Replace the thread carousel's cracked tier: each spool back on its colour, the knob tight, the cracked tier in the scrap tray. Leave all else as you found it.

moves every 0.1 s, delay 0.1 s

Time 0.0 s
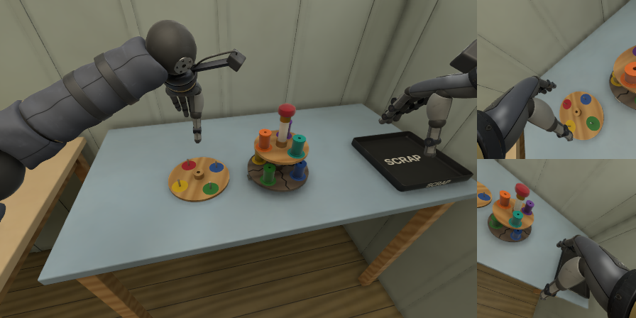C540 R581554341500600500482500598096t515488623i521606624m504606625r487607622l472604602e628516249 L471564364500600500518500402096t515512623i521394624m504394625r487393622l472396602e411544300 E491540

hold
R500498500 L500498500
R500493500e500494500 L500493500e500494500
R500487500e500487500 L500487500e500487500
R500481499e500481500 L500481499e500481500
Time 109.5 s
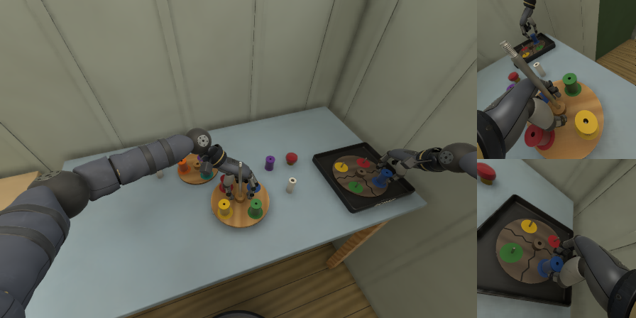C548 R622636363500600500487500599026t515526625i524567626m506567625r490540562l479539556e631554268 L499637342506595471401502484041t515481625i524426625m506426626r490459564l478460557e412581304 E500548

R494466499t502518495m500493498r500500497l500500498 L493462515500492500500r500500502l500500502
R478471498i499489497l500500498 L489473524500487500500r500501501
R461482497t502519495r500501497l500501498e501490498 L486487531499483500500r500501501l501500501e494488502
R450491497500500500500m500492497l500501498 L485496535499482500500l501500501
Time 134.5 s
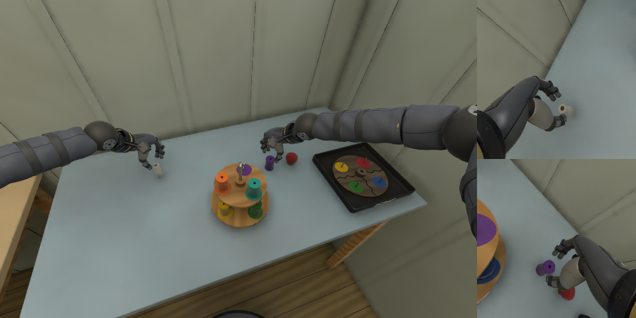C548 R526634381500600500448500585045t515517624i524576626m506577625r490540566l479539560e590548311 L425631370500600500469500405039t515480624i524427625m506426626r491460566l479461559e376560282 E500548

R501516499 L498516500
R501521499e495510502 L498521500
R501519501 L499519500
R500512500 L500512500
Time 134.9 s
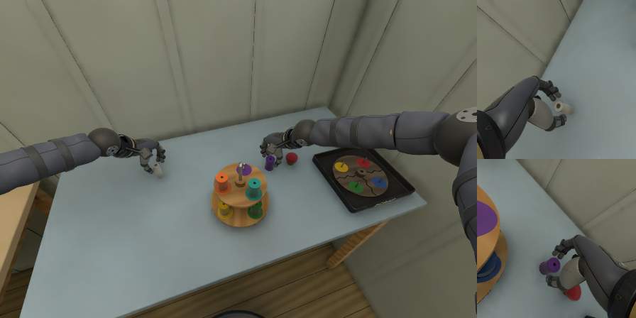C548 R527642381500600500447500585045t515517624i524576626m506577625r490540566l479539560e588552312 L425639370500600500469499405039t515480624i524427625m506426626r491460566l479461559e377563283 E500548

hold
hold
L500499499
Rt500504500i500495500m500496500
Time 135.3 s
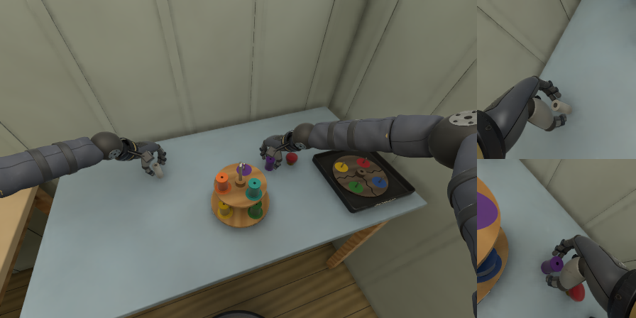C548 R526643381500600500447500585045t515517624i524576626m506577625r490540566l479539560e588553312 L425640370500600500469500405039t515480624i524427625m506426626r491460566l479461559e377564283 E500548

Rt500505500m500495500
Ri500494500
Rt500504500i500494500m500495500
Rt500504500i500494500m500495500
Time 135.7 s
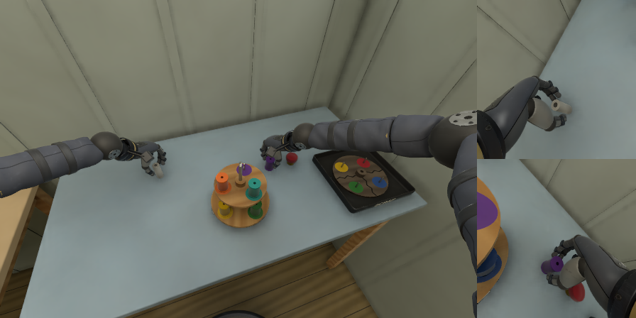C548 R526643381500600500447500585034t515522624i524569626m506571625r490540566l479539560e588553312 L425640370500600500469500405039t515480624i524427625m506426626r491460566l479461559e377563283 E500548

Ri500494500m500495500
Rt500499500i500499500m500495500
Rm500495500
Rt501505499i499496499m500499499
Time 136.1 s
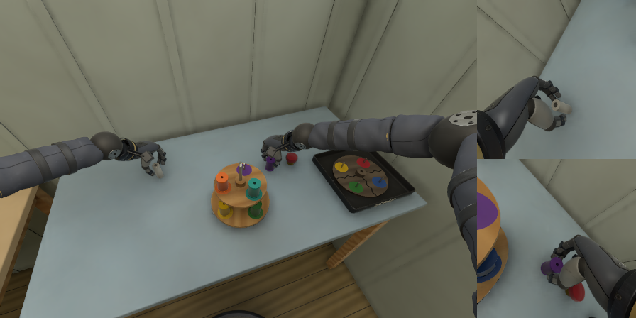C548 R526643381500600500447500585030t515521624i524566626m506566626r490540566l479539560e588553312 L424640370500600500469500405039t515480624i524427625m506426626r491460566l479461559e377563283 E500548

Rt501515497i499492498m500497498r500501498l500501498
R500499500r500500497l501500497
R500493500t501515497i499492498m500495498r500500497l501500497
R500484500t501515497i499491498m500494498r500500497l501500497
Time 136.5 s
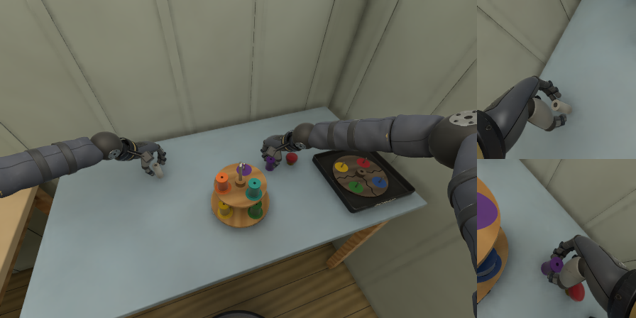C548 R526641381500600500448500585027t515524624i524565626m506566625r490540563l479539557e588552312 L424640370500600500469500405039t515480624i524427625m506426626r491460566l479461559e377563283 E500548

R500470500t502516497m500493498r500500497
R499459499t502516496i499490497r500500497l500500498e507475497
R496453495r500500497l500500498e508470495
R491453490t502517496i498490497l500500498e507471494
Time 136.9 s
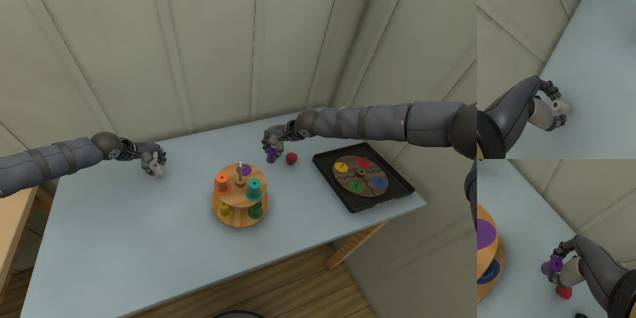C548 R525624380500600500448500585026t515524624i525564626m506566625r490540559l479539554e591543310 L424640370500600500469500405039t515480624i524427625m506426626r491460566l479461559e377564283 E500548

R483458482m500492497r500501497l500501498e505474494
R476464475t502519495i498490497e500475496
R471469471l500501499e497477497
R470473469t503522494i498488497m500491497r500501499l500501499e494481499
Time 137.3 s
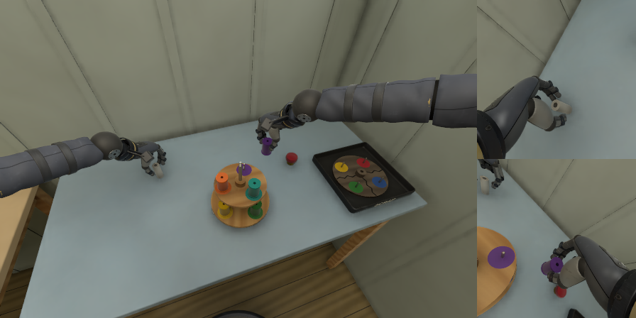C548 R517610371500600501448499585026t515524624i524564626m506566625r490541557l479540552e592532308 L424640370500600500469500405039t515480624i524427625m506426626r491460566l479461559e377563283 E500548

R469475468e492481499
R470477469i498488496m499491496r499501499l500501499e490482500
R474488473r499501499
R480500479
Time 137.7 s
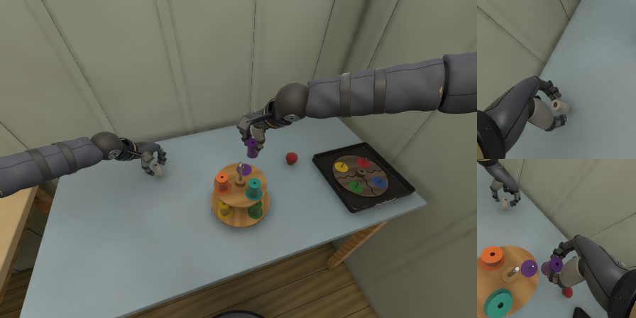C548 R504601358500600501448500585026t515524624i524564626m506565625r490542556l478542551e588525309 L425639370500600500469500405039t515480624i524427625m506426626r491460566l479461559e377563283 E500548

R489508488
R496510496
R501507500
hold
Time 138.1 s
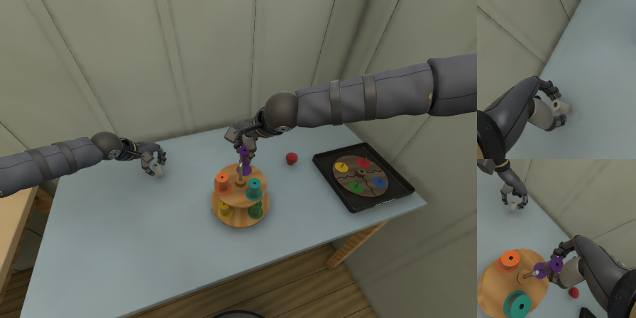C548 R502605355500600500448500585026t515524624i524564626m506565625r490542556l478542551e586527310 L424640370500600500469500405039t515480624i524427625m506426626r491460566l479461559e377563283 E500548

hold
hold
R500501500499500501500
R500502500499500503500
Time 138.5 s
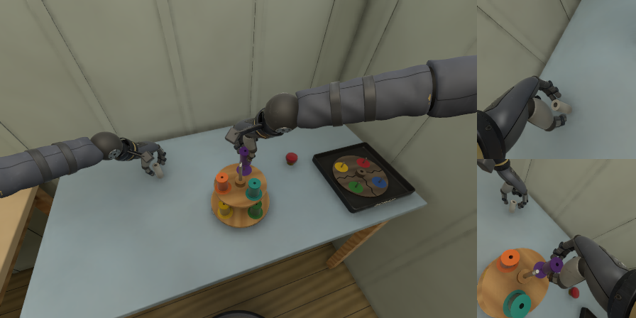C548 R502605355500600500448500585026t515524624i524564626m506565625r490542556l478542551e587527310 L425640370500600500469500405039t515480624i524427625m506426626r491460566l479461559e377564283 E500548

R500503500499500503500
R500504500
R500505500
R500506500
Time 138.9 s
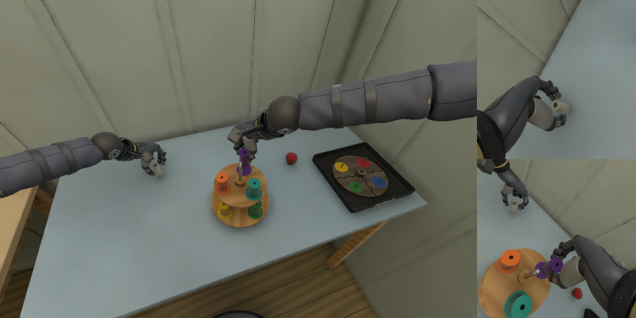C548 R502606355497600499448499585026t515524624i524564626m506565625r490542556l478542551e587529310 L424640370500600500469500405039t515480624i524427625m506426626r491460566l479461559e377564283 E500548

R500506500
R500506500
R500505500
R500505499
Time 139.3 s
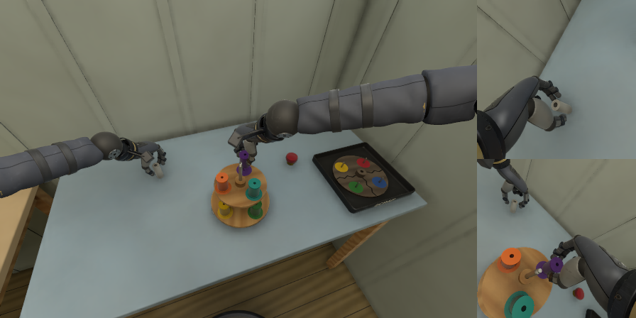C548 R502609355497600499448499585026t515524624i524564626m506565625r490542556l478542551e587531310 L424640370500600500469500405039t515480624i524427625m506426626r491460566l479461559e377563283 E500548

R500505499
R500506500
R500506500e498500501
R500505500
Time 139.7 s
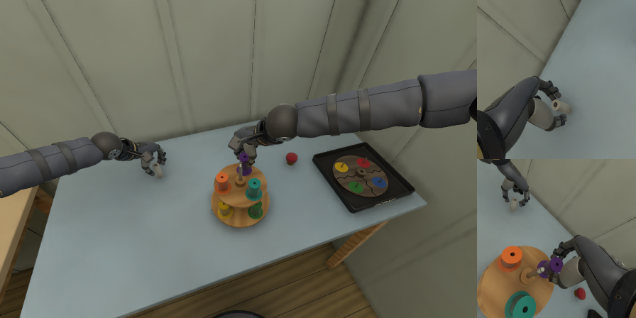C548 R502612355497600499448500585026t515524624i524564626m506565625r490542556l478542551e587532311 L424640370500600500469500405039t515480624i524427625m506426626r491460566l479461559e377563283 E500548

R500504500
R501506500m500492497r500501500
R501505500
hold
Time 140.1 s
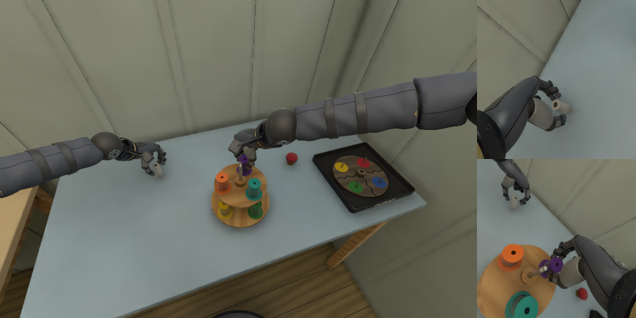C548 R502614355497600499447499585026t515524624i524564626m506565625r490543556l478542551e586533311 L424640370500600500469500405039t515480624i524427625m506426626r491460566l479461559e377564283 E500548

hold
hold
Rt501511498i499494499m500496499 Lt500495500i500505500m500506500
Rt500499500i500499500m500499500
Rt500498500i500501500m500501500 Li500505500m500506499
